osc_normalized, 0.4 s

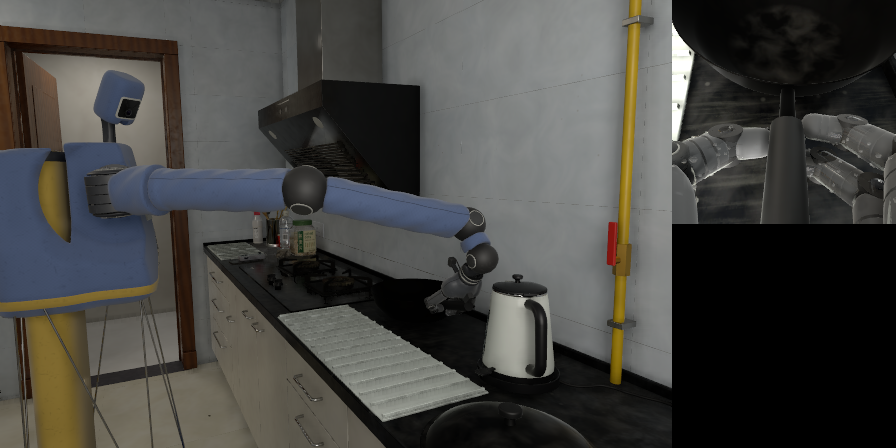R 955 -549 80, 6 70 -71, 100 -9 0, 11, tips 0 -19 157, 15 22 159, -15 5 158. Base. Camera 189 -1662 496, 36 93 -12, 93 -36 -2

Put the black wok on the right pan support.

[-0.002, 0.004, 0.023, 0.039, 0.000, -0.001, 1.00, 0.000, 0.011, -0.006, 0.000, -0.011, -0.006, 0.000, -0.009, 0.000, 0.000, 0.000, 0.000]
